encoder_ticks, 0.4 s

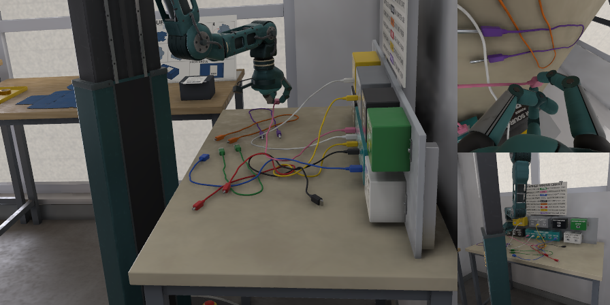R joints -92 10 84 0 -94 -25, 25 439 98, -29 57 -77, -35 69 64, 27, tips 0 29 107, 14 8 151, -17 10 152. Torso joints 834. Base. Camera 1245 -815 554, -72 62 -33, 67 74 -7
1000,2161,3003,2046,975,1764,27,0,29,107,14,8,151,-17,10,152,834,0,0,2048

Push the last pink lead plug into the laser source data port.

939,2251,2919,2047,971,2135,12,0,29,107,-3,-2,141,2,-1,142,834,0,0,2048
